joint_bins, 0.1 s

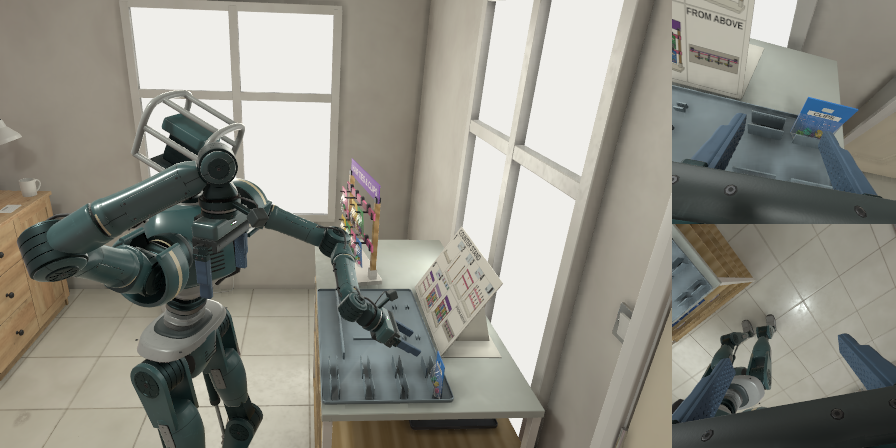R joints 166 57 -128 97 -50 115 -145, 333 -338 509, 1 0 -100, 0 -100 0, 110. L joints 69 19 -90 83 14 -84 -83, 628 122 126, 76 33 -56, 40 -92 0, 78. Torso joints 490. Base. Camera 753 -998 933, -28 88 -38, 95 32 3

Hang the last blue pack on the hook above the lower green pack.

128 128 128 128 128 128 128 255 129 118 129 113 129 132 126 180 128 128 128 128
